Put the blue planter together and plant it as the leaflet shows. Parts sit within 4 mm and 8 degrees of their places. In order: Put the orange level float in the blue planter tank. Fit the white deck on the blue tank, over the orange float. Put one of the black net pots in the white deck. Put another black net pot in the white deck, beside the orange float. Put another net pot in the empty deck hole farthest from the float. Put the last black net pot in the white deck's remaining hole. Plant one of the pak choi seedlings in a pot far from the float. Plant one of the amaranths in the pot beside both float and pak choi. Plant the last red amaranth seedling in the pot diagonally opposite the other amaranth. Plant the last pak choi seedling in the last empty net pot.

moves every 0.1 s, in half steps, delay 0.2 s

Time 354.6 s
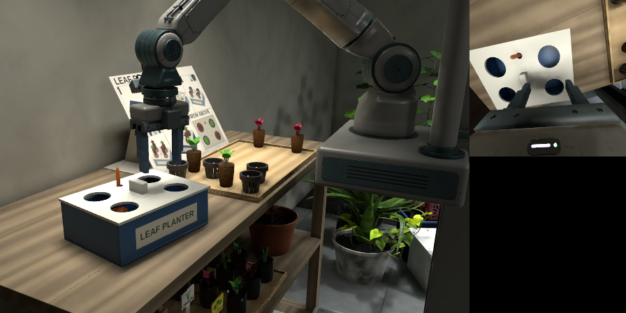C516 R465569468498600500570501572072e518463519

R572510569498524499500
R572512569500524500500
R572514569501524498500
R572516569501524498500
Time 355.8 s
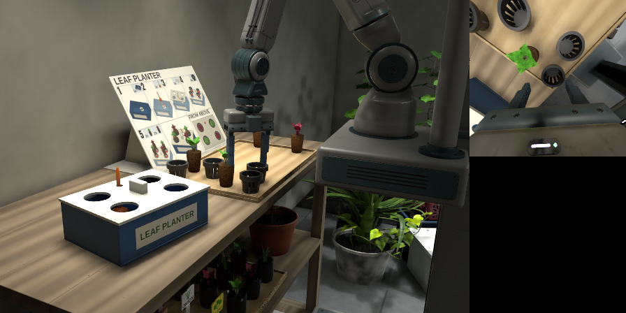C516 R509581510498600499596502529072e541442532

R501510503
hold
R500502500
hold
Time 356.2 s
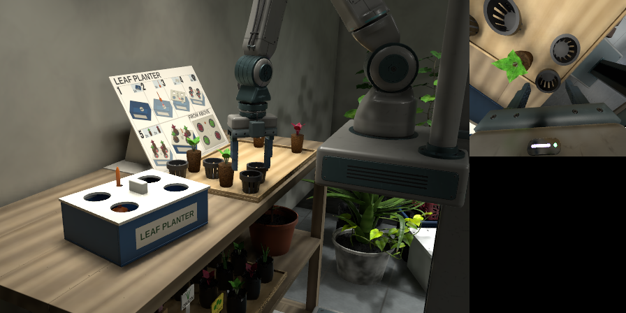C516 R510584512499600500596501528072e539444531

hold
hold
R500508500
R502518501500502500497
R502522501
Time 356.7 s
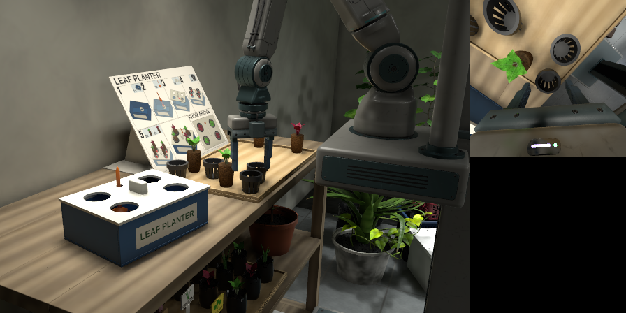C516 R510584512499600500596501528072e539444531

R502520501500500500497
R500516500
R500510500500500500497
hold
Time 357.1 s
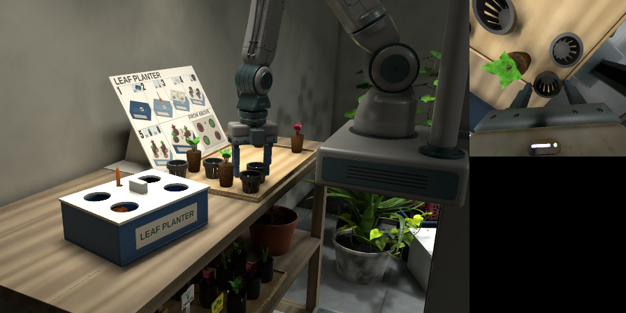C516 R511589512499600500596501527066e535446528

R500500500500500500497
hold
R500500500500500500497
hold
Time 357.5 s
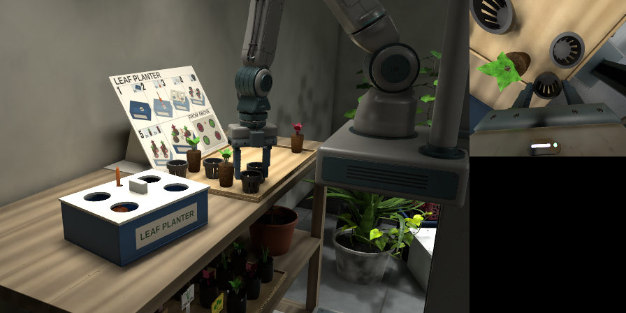C516 R510589512499600500596501527060e534447528

R500500500500500500497
hold
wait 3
R498486499
R496470494
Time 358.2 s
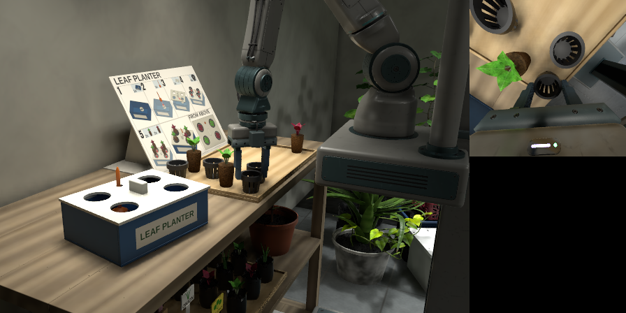C516 R510589512499600500596501527055e534447528

R483452479
R468440459
R454440442
R447448432
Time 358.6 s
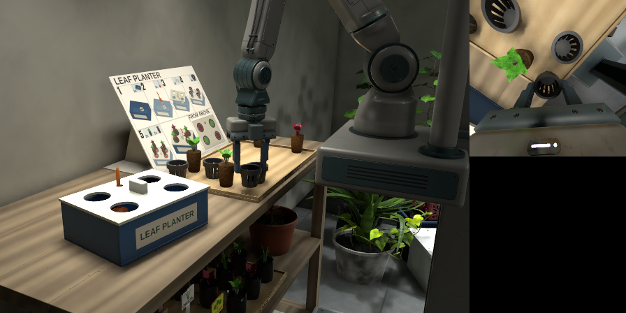C516 R509583510499600500596501527055e538444530

R440456427
R439462425
R438468424
R438472422
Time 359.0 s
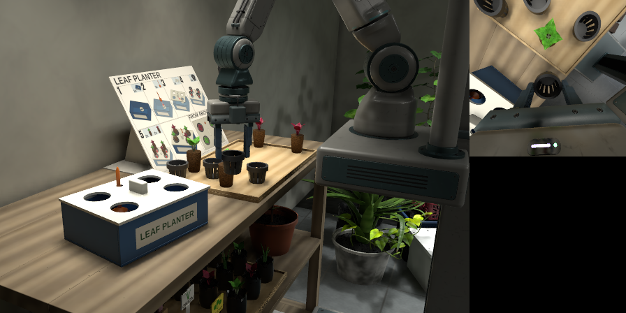C516 R497571496500600500596500527055e540443528

R437474421
R437476421
R437480421
R437482421
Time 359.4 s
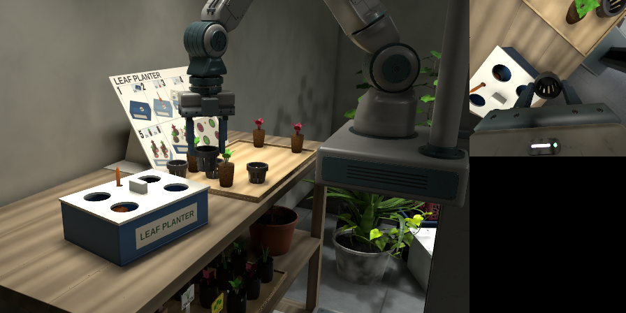C516 R484565479500600500596500527055e533448522

R436486419501500503500
R436490419
R436496419
R437502421
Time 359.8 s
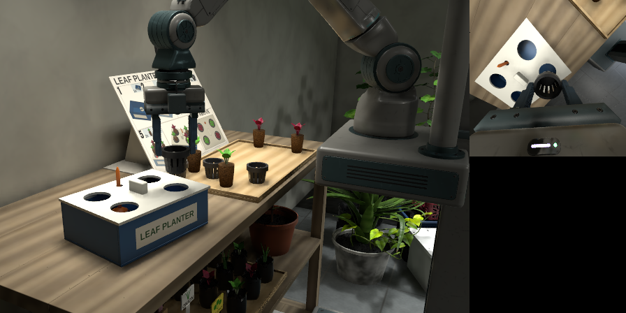C516 R469560461500600500596500527055e524456513

R444512429
R454522442
R469526462
R484526482
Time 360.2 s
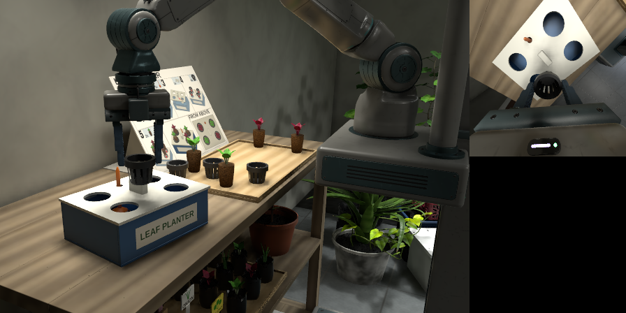C516 R456561444500600500596500527055e516471501

R494520495
R498512499
hold
hold
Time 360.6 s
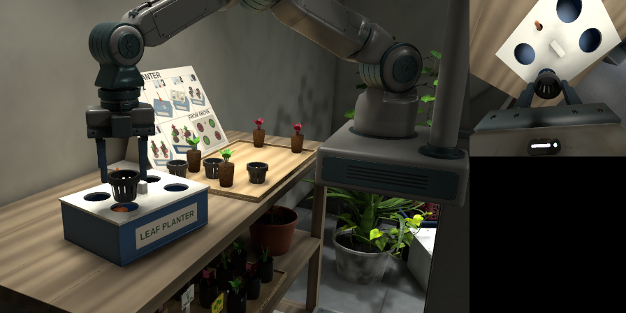C516 R451567439499600500596501527055e513479496

hold
hold
hold
R501510498
R502522496
